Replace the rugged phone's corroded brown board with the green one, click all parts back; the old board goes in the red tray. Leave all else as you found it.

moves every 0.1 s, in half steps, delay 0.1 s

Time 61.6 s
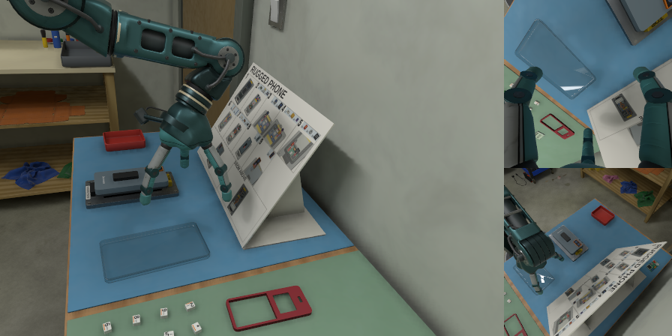C530 R478594391500600500574500567148t500416653i573542653m427542653e433514382

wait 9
R499500502500498500500
R496502505502484501500t500506500i495497500m505497500
R491504511502470504500t500512500i490494500m510494500
R489504514504462505500i490494500m510494500
R489502514504460505500t500505501i496498501m504498501
R488502516502460507500t500517503i477486503m523486503
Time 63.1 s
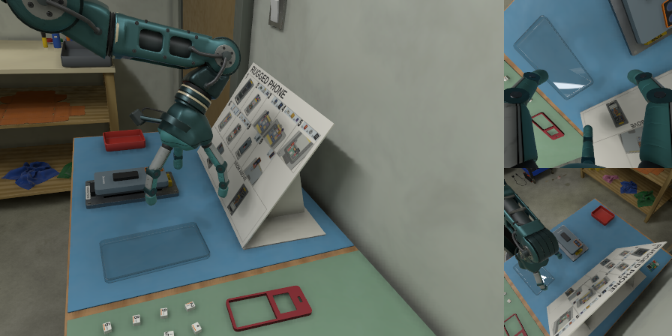C530 R477595393497600502559500581129t500427653i563536653m437536653e430517383

R485500516501460506500t500498500i498499500m502499500
R485500516501460506500t500498498
R485500516501460506500t500498499i500500499m500500499
R485498516502460504500t500520500i476486498m524486498
R484496518502460504500t500500499i503502499m497502499
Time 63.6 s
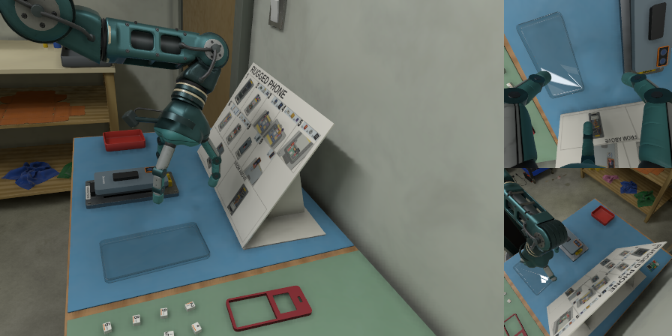C530 R473595398491600501527502596115t500431653i556532654m444532654e425522386

R481496518499460504500
R480494520500460503500
R477494520500460503500
R477494520500460503500t500499500
R477492520500460503500
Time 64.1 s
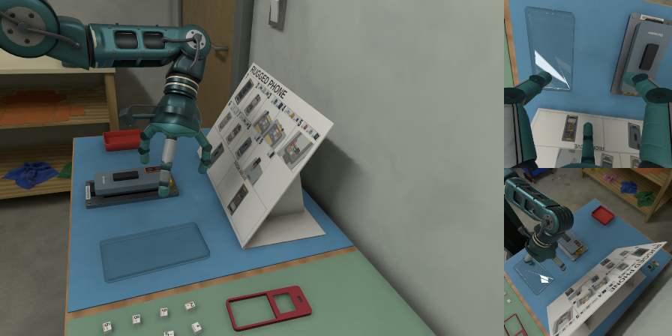C530 R468593402488599498491501600123t500429652i560535653m440535653e416528387

R474492521502460501500
R473490519502460501500
R473490519502460501500
R471490518504460501500
R468490518504460501500
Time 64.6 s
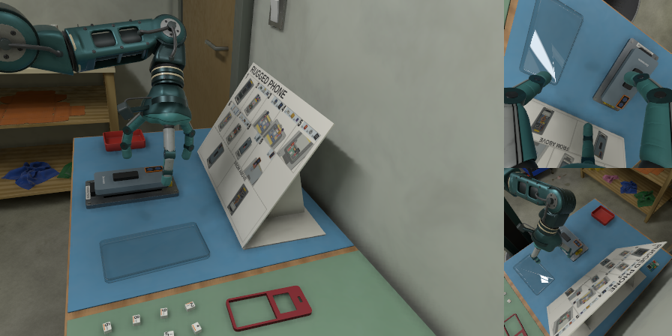C530 R462591407488599495460500591124t500429652i560535653m440535653e408533387

R469490517503460500500
R469490517504460498500
R469490517504460498500
R469490517504460498500
R471490515504462498500
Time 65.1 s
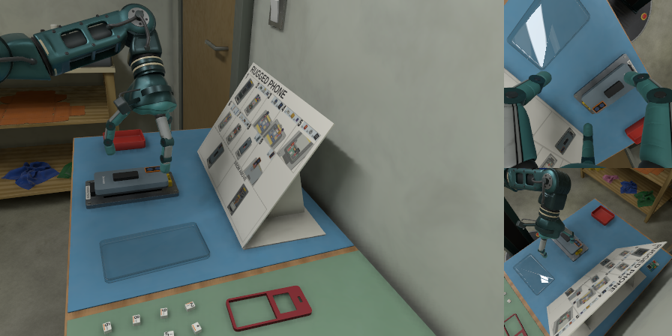C530 R453588412491599494427498569124t500429652i560535653m440535653e396540383

R472492514507462498500
R473492515507460498500
R475494516505460496500
R475494516505460496500
R475494516506460495500
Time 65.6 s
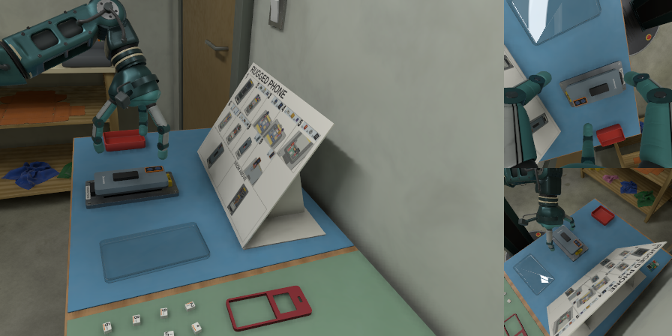C530 R447586415495600496410497543124t500429652i560535653m440535653e389544379

R477494517506462495500
R479494517506466495500
R489496511504478498500
hold
R500502500500498500500
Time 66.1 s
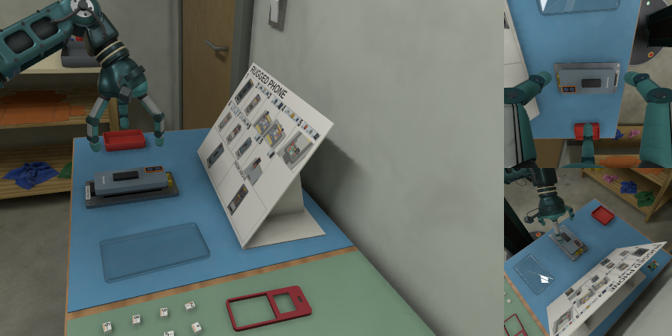C530 R442585419500600500401500513124t500429652i560535653m440535653e383546374

hold
R500500500
R500502500
R500518500
R502540501
